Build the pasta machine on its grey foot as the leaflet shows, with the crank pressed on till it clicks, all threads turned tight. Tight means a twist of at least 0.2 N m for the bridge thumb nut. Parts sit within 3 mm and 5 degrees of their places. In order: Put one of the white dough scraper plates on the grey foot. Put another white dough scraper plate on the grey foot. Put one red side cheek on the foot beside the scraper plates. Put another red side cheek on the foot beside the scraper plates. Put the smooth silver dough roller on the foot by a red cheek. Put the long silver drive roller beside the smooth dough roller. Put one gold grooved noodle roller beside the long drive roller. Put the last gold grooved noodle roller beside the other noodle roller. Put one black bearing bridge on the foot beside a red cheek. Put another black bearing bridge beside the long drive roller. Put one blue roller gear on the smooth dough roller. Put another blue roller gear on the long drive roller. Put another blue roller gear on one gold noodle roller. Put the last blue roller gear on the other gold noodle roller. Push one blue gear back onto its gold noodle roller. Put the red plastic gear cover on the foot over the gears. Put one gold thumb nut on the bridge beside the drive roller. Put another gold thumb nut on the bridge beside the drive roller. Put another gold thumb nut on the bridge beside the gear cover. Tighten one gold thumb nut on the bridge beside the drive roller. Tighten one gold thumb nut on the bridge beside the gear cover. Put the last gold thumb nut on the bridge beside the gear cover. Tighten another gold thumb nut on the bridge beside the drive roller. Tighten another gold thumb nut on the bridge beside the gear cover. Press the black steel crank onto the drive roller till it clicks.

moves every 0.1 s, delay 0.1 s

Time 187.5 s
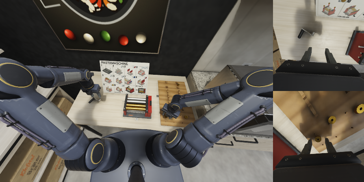C554 R562680315500600499582500443046e602557297 L425651345500600500600500492046e423540286 E497555

R500509499
R500503499500500500460
R499499499500500500460
R500499500501501500460
R500499499
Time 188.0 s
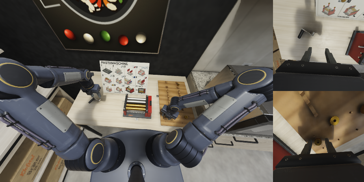C554 R562683316500600499583500444046e602559300 L425651345500600500600500492046e423540286 E497555

hold
R500499499500500500467
hold
hold
R499498499
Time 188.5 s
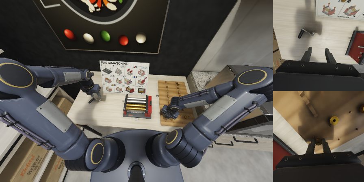C554 R562683315500600500582500443024e602559299 L425651345500600500600500492046e423540286 E497555

R498486500
R496473501
R487463505
R477459510e486479481
R469458514e487485488
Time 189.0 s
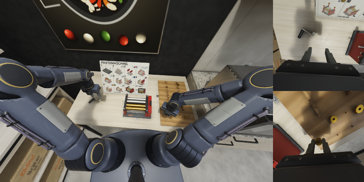C554 R557669318500600500582500443024e597549290 L425651345500600500600500492046e424540286 E497555

R465460516e487490495
R462465517e488496506
R459470518
R456477520
R453483521
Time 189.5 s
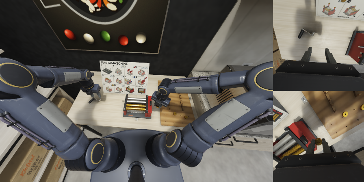C554 R536651328500600500582500443024e590547295 L425651345500600500600500492046e424540286 E497555

R451489522500500500500
R450492523e475517542
R450494523e471518540
R452494522e468516534
R452494522e465515531
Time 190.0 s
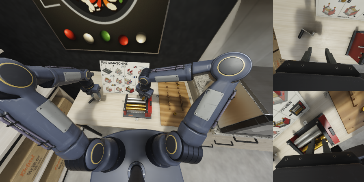C554 R510647340500600499582499443024e576554315 L425651345500600500600500492046e424540286 E497555

R452495522e463516528
R451495522e460517525
R453496521
R463503517
R475511511
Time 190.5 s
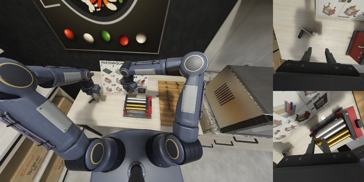C554 R486646352501600499582499443024e556563327 L425651345500600500600500492046e424540286 E497555

R488517505
R497519502
R501513499
hold
R501499499
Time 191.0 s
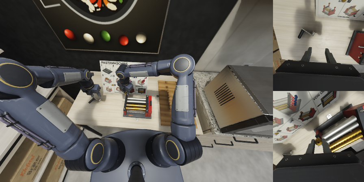C554 R482653353500600500582500443024e552567330 L425651345500600500600500491046e424540286 E497555

hold
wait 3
R502499499
hold
hold
hold
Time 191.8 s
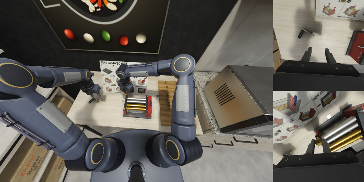C554 R483653353500600500582500443024e552566330 L425651345500600500600500492046e424540286 E497555

R500500499
R500502499
R501504499
R501505499
R501504499
R501504499
